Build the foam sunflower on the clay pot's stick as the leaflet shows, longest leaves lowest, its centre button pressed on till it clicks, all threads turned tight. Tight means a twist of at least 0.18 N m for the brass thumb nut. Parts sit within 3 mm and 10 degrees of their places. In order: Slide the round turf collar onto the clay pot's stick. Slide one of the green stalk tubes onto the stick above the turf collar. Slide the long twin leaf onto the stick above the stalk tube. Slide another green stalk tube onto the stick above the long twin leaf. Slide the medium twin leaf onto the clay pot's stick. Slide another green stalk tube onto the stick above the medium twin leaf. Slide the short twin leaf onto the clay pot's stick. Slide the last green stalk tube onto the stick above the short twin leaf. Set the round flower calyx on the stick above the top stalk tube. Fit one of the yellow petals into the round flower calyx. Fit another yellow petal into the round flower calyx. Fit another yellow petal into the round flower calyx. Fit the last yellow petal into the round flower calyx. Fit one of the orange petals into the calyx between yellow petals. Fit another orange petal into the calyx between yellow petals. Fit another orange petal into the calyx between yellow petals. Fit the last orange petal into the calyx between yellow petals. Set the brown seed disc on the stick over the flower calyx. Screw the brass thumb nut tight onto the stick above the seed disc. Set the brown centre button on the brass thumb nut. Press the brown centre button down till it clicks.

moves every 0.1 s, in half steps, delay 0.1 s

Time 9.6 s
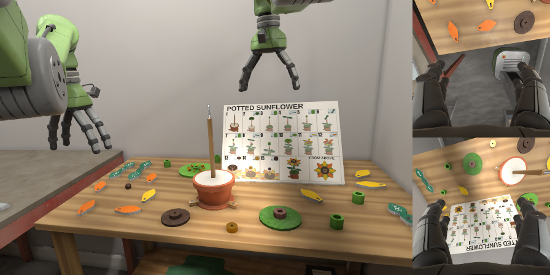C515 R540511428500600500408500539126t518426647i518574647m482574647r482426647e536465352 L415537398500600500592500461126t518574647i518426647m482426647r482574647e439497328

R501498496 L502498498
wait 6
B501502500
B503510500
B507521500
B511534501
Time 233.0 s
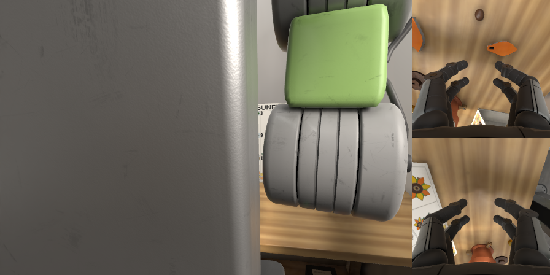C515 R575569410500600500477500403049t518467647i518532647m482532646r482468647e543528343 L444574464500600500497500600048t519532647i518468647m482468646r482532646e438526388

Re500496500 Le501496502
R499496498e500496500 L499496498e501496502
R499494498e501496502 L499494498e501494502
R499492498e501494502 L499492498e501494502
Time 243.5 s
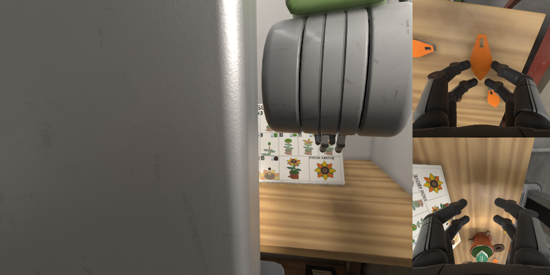C515 R575551410500600500477500403049t518467647i518532647m482532646r482468647e543509343 L394585434500600500401500514035t519524647i518474647m482486644r482515644e426520363

hold
R499496498 L499494498
R499484498e501484502 L499482498e499488502
R499466498e501468502 L499466498e501472502
R501450498e501456502 L499452498e501458502
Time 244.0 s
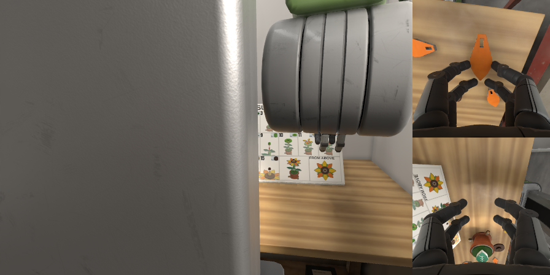C515 R575550410500600500477500403049t518467647i518532647m482532646r482468647e543508343 L394584434500600500401500514035t519524647i518474647m482486644r482515644e426519363

R501448498e501452502 L501448498e501454502
R501450498e501452502 L501450498e501454502
R499452498e501454502 L501452498e499454502
R499456498e501456502 L499454498e499454502
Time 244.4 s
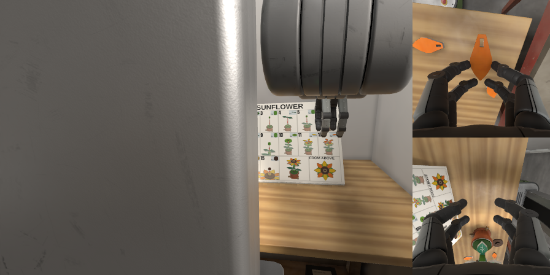C515 R575539410500600500477500403049t518467647i518532647m482532646r482468647e543498343 L395574434500600500401500514035t519524647i518474647m482486644r482515644e426510363

R499456498e500454500 L500454500e499454502
R499462498e500458500 L499462498e499456502
R499474496e500472500 L499476498e501468502
hold
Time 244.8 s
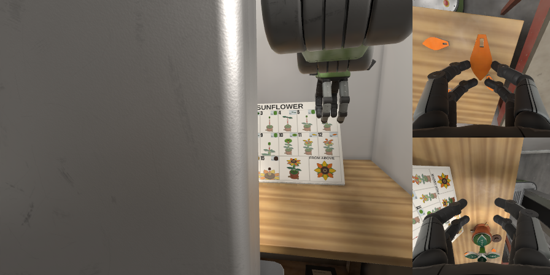C515 R575531410500600500477500403049t518467647i518532647m482532646r482468647e543489343 L394565434500600500401500514035t519524647i518474647m482486644r482515644e426501363

hold
hold
R502498499
hold
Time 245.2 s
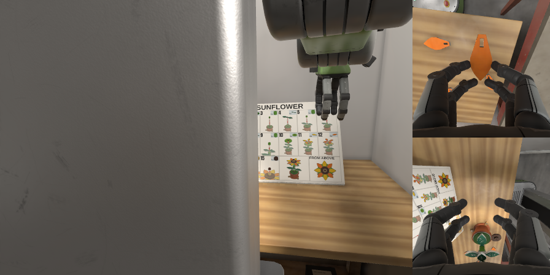C515 R575530410500600500477500403049t518467647i518532647m482532646r482468647e543488343 L394564434500600500401500514035t519524647i518474647m482486644r482515644e426499363

L510492499500498500500
L528482503500494500500
L550470509500490500500
L572458513500484500500
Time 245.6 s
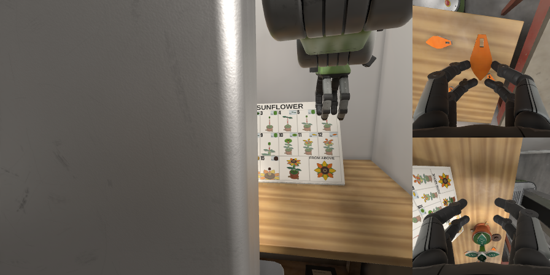C515 R575530410500600500477500403049t518467647i518532647m482532646r482468647e543488343 L397563435500600500401500512035t519524647i518474647m482486644r482515644e426499363

L588448517500480500500
L596444517500478500500
Re501498502 L598442518499478498500e521482509
L600440518499476498500
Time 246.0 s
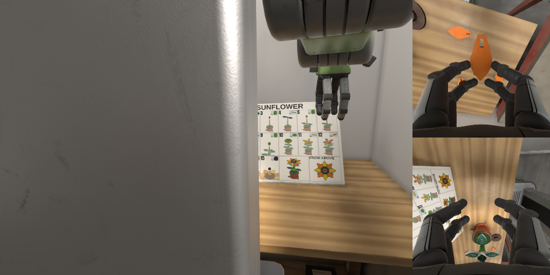C515 R575530410500600500477500403049t518467647i518532647m482532646r482468647e543488343 L413553438499600500400499499035t519524647i518474647m482486644r482515644e431494362

L601440520499476498500
L601442520499476498500
L601442520499478498500
L601440520499478498500
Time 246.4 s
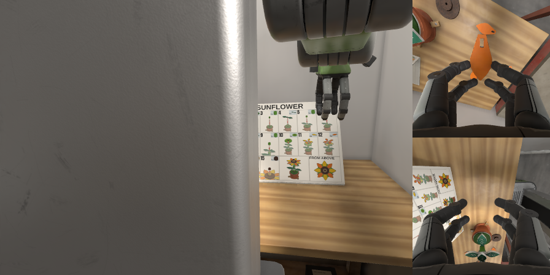C515 R575530410500600500477500403049t518467647i518532647m482532646r482468647e543488343 L434541442499600500402499483035t519524647i518474647m482486644r482515644e435488365

L601440520499476498500
L601440520499476498500
L601448520499476498500
L605458521499476498500
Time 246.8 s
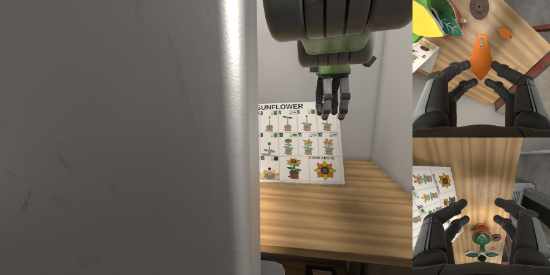C515 R576530410500600500477500403049t518467647i518532647m482532646r482468647e543488343 L455529447499600500406499467035t519524647i518474647m482486644r482515644e441481372

L605472521499476498500
L601484520501478498500
L578502514501482498500
L546518508502488499500
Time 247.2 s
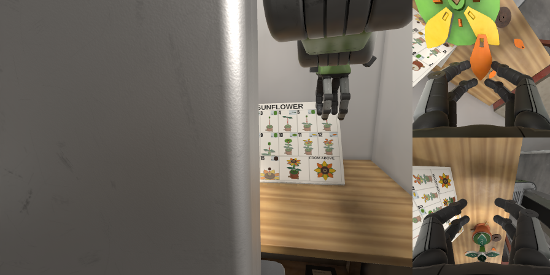C515 R576530410500600500477500403049t518467647i518532647m482532646r482468647e543488343 L476523451499600499413499451035t519524647i518474647m482486644r482515644e450474380

L517522502
L504512499
hold
hold
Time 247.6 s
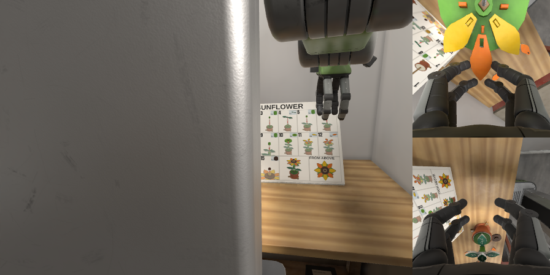C515 R576530410500600500477500403049t518467647i518532647m482532646r482468647e543488343 L483526453499600500415499447035t519524647i518474647m482486644r482515644e453475382

hold
L506502486499500498500
Re501498502 L511506474e501518487
L510510475499498498500e501520487
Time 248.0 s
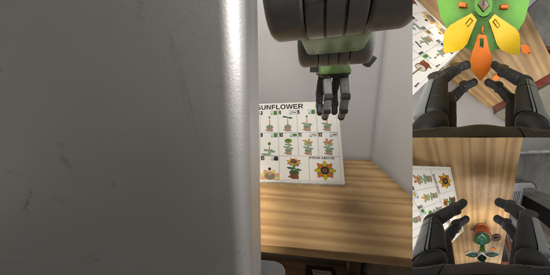C515 R576530410499600500477500403049t518467647i518532647m482532646r482468647e543488343 L484527452500600500415500447035t519524647i518474647m482486644r482515644e453475381

Re501498502 L502512485e501516496
L500508494
L499508498
L499506498
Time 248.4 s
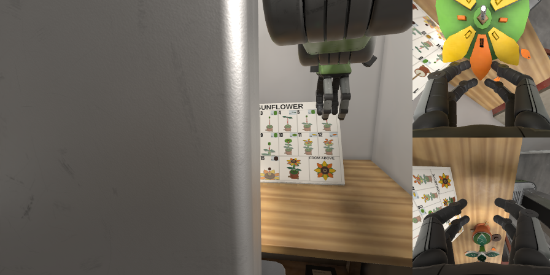C515 R576530410500600500477500403049t518467647i518532647m482532646r482468647e543487343 L485529448501600500416500446035t519524647i518474647m482486644r482515644e453478379

L497506497
L497504497
L499504496
L499504496
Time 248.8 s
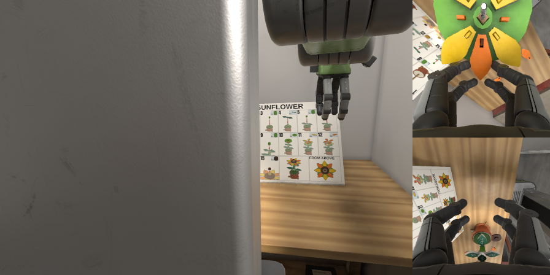C515 R576530410499600500477500403049t518467647i518532647m482532646r482468647e543487343 L485530448501600500416500446035t519524647i518474647m482486644r482515644e453479379

L499504496
hold
hold
L499500498
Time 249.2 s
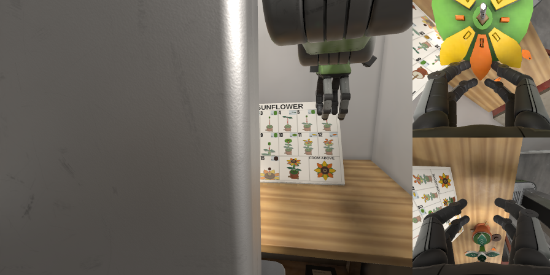C515 R576530410500600500477500403049t518467647i518532647m482532646r482468647e543487343 L485531448501600500416500446035t519524647i518474647m482486644r482515644e453479379

hold
Lt500494498i500509498
L499498498500498500500t500498499i500503499
Lt500501500i500499500r500501500
Lt500501500m500498500r500502500
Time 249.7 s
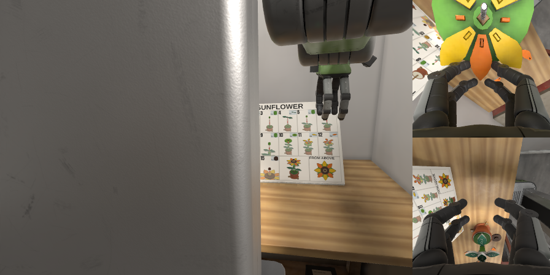C515 R576530410500600500477500403049t518467647i518532647m482532646r482468647e543487343 L485531448501600500416500446035t519525647i518473647m482486644r482515644e453479379

Lt500502500i500498500m500497500r500503500
hold
L498498499
L495498505m500495501r500505501
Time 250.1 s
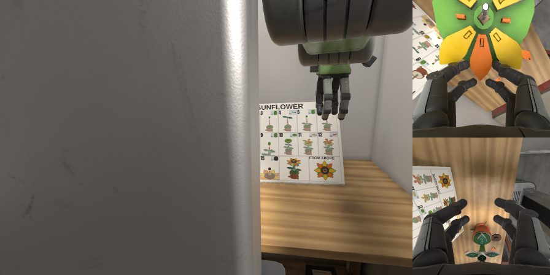C515 R576530410500600500477500403049t518467647i518532647m482532646r482468647e543487343 L485531448501600499416500445040t519527647i518471647m482484644r482517644e453479379

L491496511t500499500i500502500m500493502r500507502
L487488514i500503500m500492502r500507502
L487476512500502500500m500494502r500505502
L485456506500506500500r500503501
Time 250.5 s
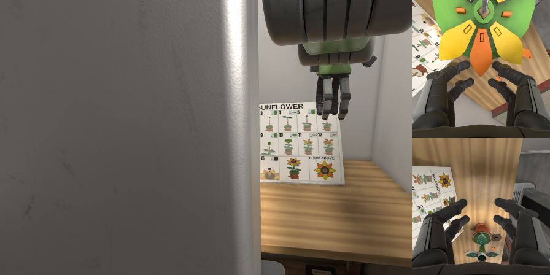C515 R576530410500600500477500403049t518467647i518532647m482532646r482468647e543487343 L484530450501600499416500445038t519527647i518472647m482478645r482523645e453479381

L477442498500512500500
L443460491500530500500m500499500
L408494484500548500500
L397520481500558500500
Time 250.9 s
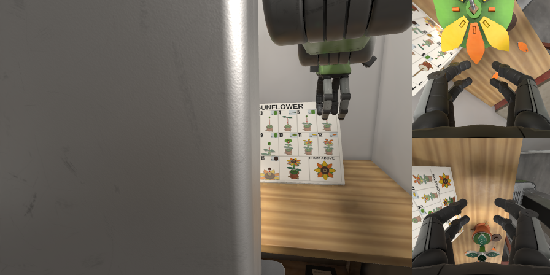C515 R576530410499600500477500403049t518467647i518532647m482532646r482468647e543487343 L478522451501600500411500455037t519526647i518474647m482474646r482526646e450475380

L407530478500560500500
L429542474501560502500
L448552471501560502500
L464560468501558502500
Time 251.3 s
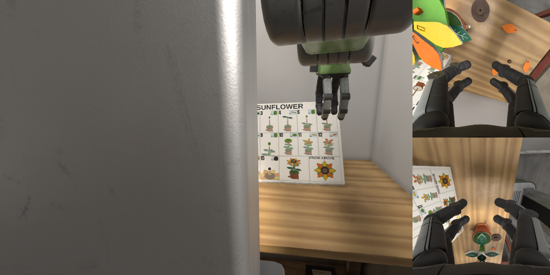C515 R575530410500600500477500403049t518467647i518532647m482532646r482468647e543487343 L460527447501600500400501495036t519526647i518474647m482474646r482526646e443482373

L472564466501558502500
L473566464500558500500
L473566464500556500500
L474566466500556500500
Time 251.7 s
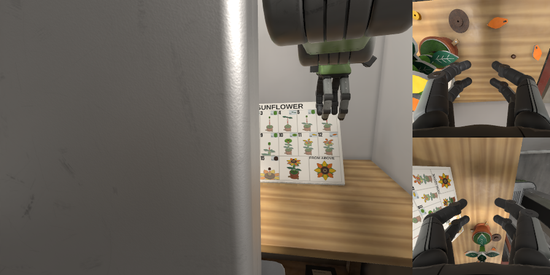C515 R576530410499600500477500403049t518467647i518532647m482532646r482468647e543487343 L453540440501600500407500536036t519526647i518474647m482474646r482526646e440493366

L474566466500558500500
L476562467500556500500
L477558471501550502500
L480552472501546502500
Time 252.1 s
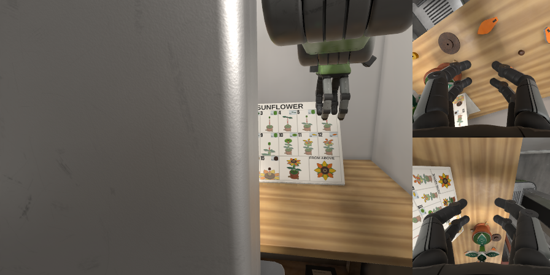C515 R575530410500600500477500403049t518467647i518532647m482532646r482468647e543487343 L448554434501600500428501570036t519526647i518474647m482474646r482526646e437502358

L480550472502546499500
L480552472502546499500
L477556471500548500500
L477558469500550500500
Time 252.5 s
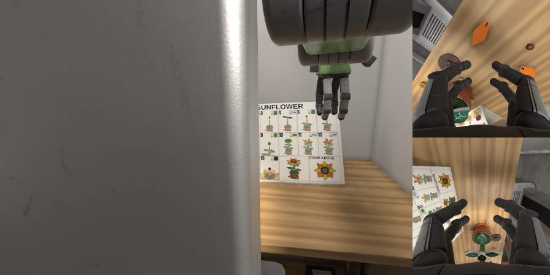C515 R576530410500600500477500403049t518467647i518532647m482532646r482468647e543487343 L444565428500600500455500589036t519526647i518474647m482474646r482526646e436508352

L477556469502550499500
L477556471502550499500
L480554472500548500500
L483546476501540502500
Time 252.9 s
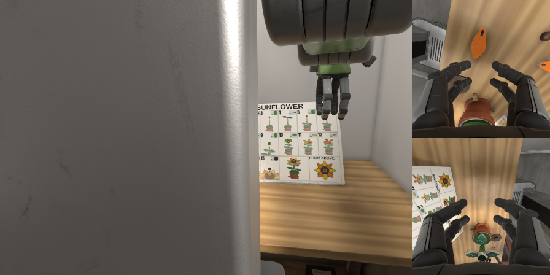C515 R575530410500600500477500403049t518467647i518532647m482532646r482468647e543487343 L439577422501600500489500599036t519526647i518474647m482474646r482526646e435514345

L486532481502530501500
L490516488502518499500
L496506495
hold
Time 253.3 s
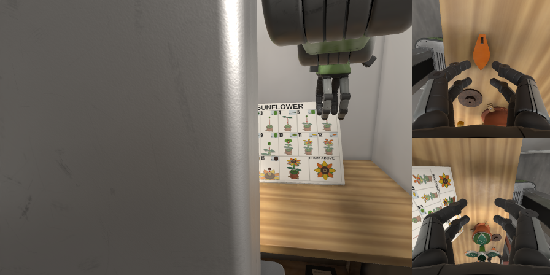C515 R576530410500600500477500403049t518467647i518532647m482532646r482468647e543487343 L436584419501600500512500599036t519526647i518474647m482474646r482526646e435516342

hold
L499512498t500503500i500497500m500497500r500503500e501490504
L499526498t500508500i500492500m500492500r500509500e499492504
Re500496500 L499538498t500508500i500492500m500492500e500502506
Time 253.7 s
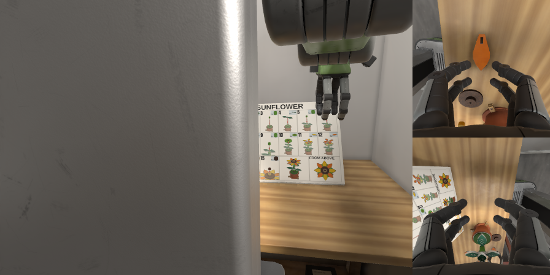C515 R575530410499600500477500403049t518467647i518532647m482532646r482468647e543487343 L436585419501600500512500599037t519527647i518473647m482473646r482526646e435515342

L499540498501500502500m500494500
L499536498
L500530500
L499518498
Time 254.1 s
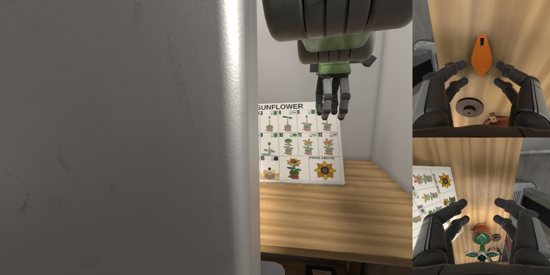C515 R576530410500600500477500403049t518467647i518532647m482532646r482468647e543487343 L436593419500600500512500599052t519534647i518466647m482466646r482534646e435516343

hold
L499502498
Lr500501501
Lt500497500i500503500m500502500r500498501
Lt500491500i500508500m500508500r500492500
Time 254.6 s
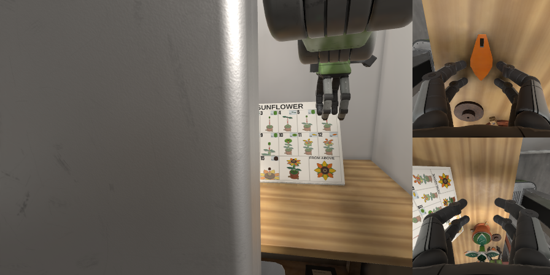C515 R576530410500600500477500403049t518467647i518532647m482532646r482468647e543487343 L436595419500600500512500599053t519535647i518465646m482465646r482534646e435517344

Lt500488500i500512500m500512500r500488500
Lt500498500i500502500m500502500r500497500
Lt500495499i500508499m500508499r500491499
Lt500493498i500511498m500509498r500491498
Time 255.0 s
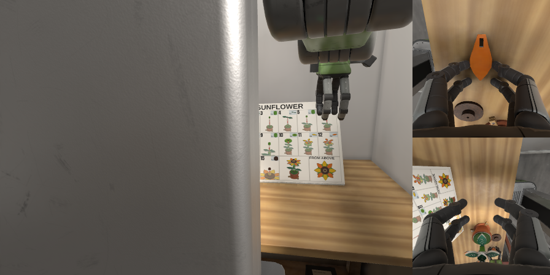C515 R576530410500600500477500403049t518467647i518532647m482532646r482468647e543487343 L436595419500600500512500599039t519526647i518472646m482473646r482527646e435517344

L499498498i500511498r500490498
L499480498t500493498i500512497m500507498r500492498
L499460498t500492498i500512497m500504499
L499448498
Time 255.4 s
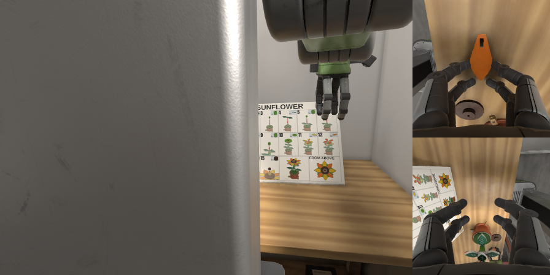C515 R575530410500600500477500403049t518467647i518532647m482532646r482468647e543487343 L436593419500600500512500599035t519525646i518474646m482483644r482517644e435517343

L499452498
L499470498
hold
hold
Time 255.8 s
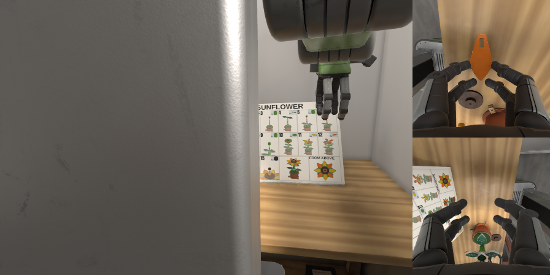C515 R576530410500600500477500403049t518467647i518532647m482532646r482468647e543487343 L436585419500600500512500599035t519525646i518474646m482484644r482515644e435515342

hold
hold
L499496498
R499488496e498488501 L499488498e499490502
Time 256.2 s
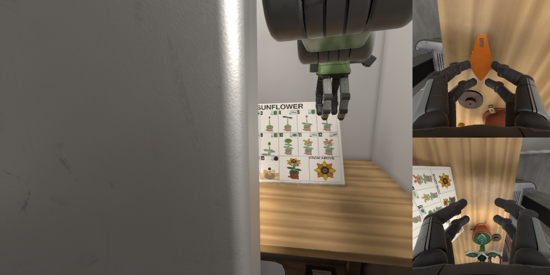C515 R575530410500600500477500403049t518467647i518532647m482532646r482468647e543487343 L436585419500600500512500599035t519525646i518474646m482484644r482515644e435515342

R499472498e500474500 L499472498e499480502
R499458498e501464502 L499460498e499472502
R499462498e501468502 L499464498e500470500
R499468498e500470500 L499468498e499470502
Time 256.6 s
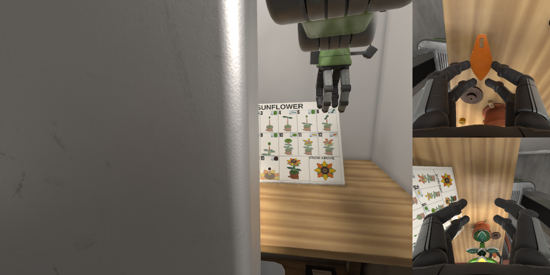C515 R576524410500600500477500403049t518467647i518532647m482532646r482468647e543482343 L436579419500600500512500599035t519525646i518474646m482484644r482515644e435511342

R499474498e500472500 L499472498e499470502
R499482498e498478501 L500480500e499472504
hold
L499500498
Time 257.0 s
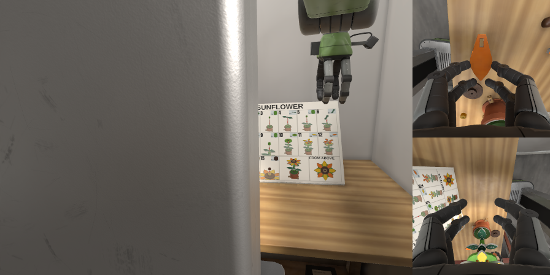C515 R576519410500600500477500403049t518467647i518532647m482532646r482468647e543477343 L436575419500600500512500599035t519525646i518474646m482484644r482515644e435505342

hold
hold
L495478505500502500500
L489454513500504500500
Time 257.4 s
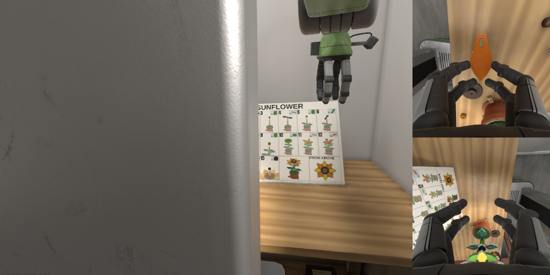C515 R576520410500600500477500403049t518467647i518532647m482532646r482468647e543476343 L436575419500600500512500599035t519525646i518474646m482484644r482515644e435504342

L486428523500508500500
L482414526500510500500
L481414528500510500500
L484424523500510500500
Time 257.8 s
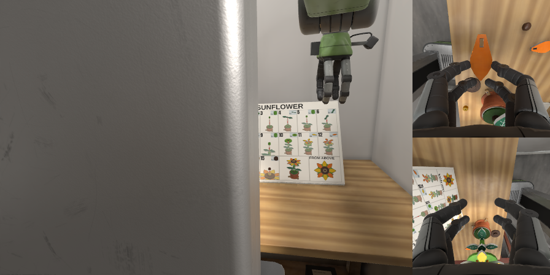C515 R576519410500600500477500403049t518467647i518532647m482532646r482468647e543476343 L433560424500600500518500598035t519525646i518474646m482484644r482515644e435501346

L487436520500508500500
L488444516498506501500
L490446515498506501500
L492446515500508500500
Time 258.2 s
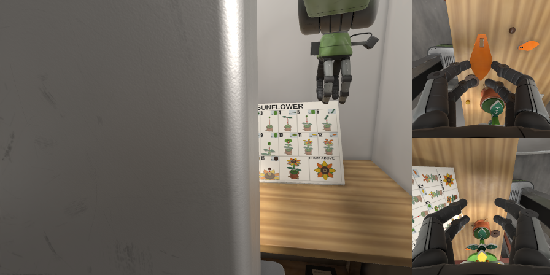C515 R576519410500600500477500403049t518467647i518532647m482532646r482468647e543476343 L431547428500600500523500597035t519525646i518474646m482484644r482515644e435497351

L496442516500508500500
L500438515500510500500
L513430511500514500500
L531426506500516500500
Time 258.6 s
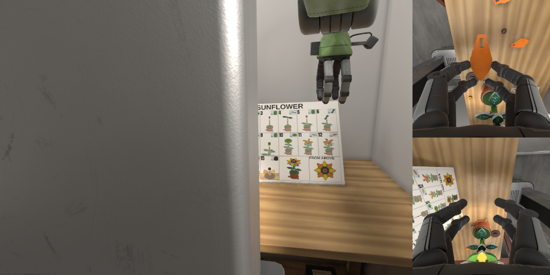C515 R575519410500600500477500403049t518467647i518532647m482532646r482468647e543476343 L430535431500600500529500596035t519525646i518474646m482484644r482515644e434492356

L560430494498522501500
L588442482498526501500
L605464469499526498500e517482487
L614482462499524498500e517494485
